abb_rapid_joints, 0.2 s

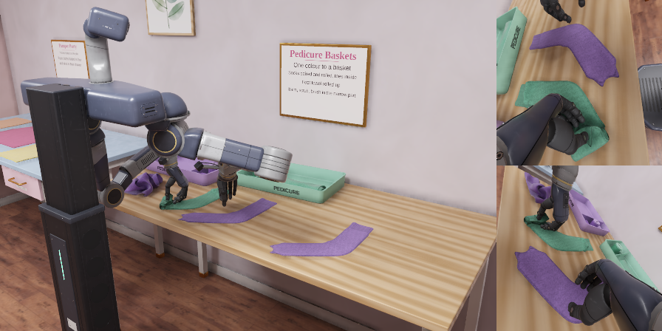R joints 55 74 -111 111 52 -42 25, 427 -100 87, 0 1 -100, 71 70 1, 35, tips 15 22 124, 21 72 125, 4 71 125, -12 71 121, -28 74 109. L joints 3 17 -7 96 13 -105 -45, 410 168 32, -28 32 -91, -53 73 42, 16, tips 15 -31 124, 21 -62 125, 4 -62 125, -13 -60 122, -28 -63 110. Torso joints 609. Base. Camera -740 -1130 751, 75 58 -32, 61 -79 -2
T_ROB_R: MoveAbsJ [55.2,73.6,-110.9,111.1,51.7,-42.2,24.7], vmax, fine, tool0;
T_ROB_R: g_MoveTo 34.5;
T_ROB_R: Set_thumb [15.1,22.0,124.1];
T_ROB_R: Set_index [20.9,71.8,124.9];
T_ROB_R: Set_middle [3.9,71.3,125.1];
T_ROB_R: Set_ring [-12.2,71.4,121.2];
T_ROB_R: Set_little [-27.6,74.3,109.1];
T_ROB_L: MoveAbsJ [3.1,16.5,-7.0,95.7,12.8,-105.0,-45.1], vmax, fine, tool0;
T_ROB_L: g_MoveTo 16.0;
T_ROB_L: Set_thumb [14.9,-31.5,124.2];
T_ROB_L: Set_index [20.8,-62.5,125.1];
T_ROB_L: Set_middle [4.0,-62.5,124.9];
T_ROB_L: Set_ring [-12.5,-60.3,121.9];
T_ROB_L: Set_little [-28.0,-63.3,109.5];
Set_torso [609.1];
Set_base [0.0,0.0,0.0];

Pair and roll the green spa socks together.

T_ROB_R: g_MoveTo 34.7;
T_ROB_R: Set_thumb [15.1,22.1,124.1];
T_ROB_R: Set_index [21.4,72.7,124.5];
T_ROB_R: Set_middle [3.8,72.1,124.9];
T_ROB_L: g_MoveTo 15.3;
T_ROB_L: Set_thumb [14.9,-31.6,124.0];
T_ROB_L: Set_index [21.0,-61.9,125.4];
T_ROB_L: Set_middle [3.9,-62.2,125.2];
T_ROB_L: Set_ring [-12.9,-62.5,121.9];
T_ROB_L: Set_little [-28.0,-63.9,109.5];
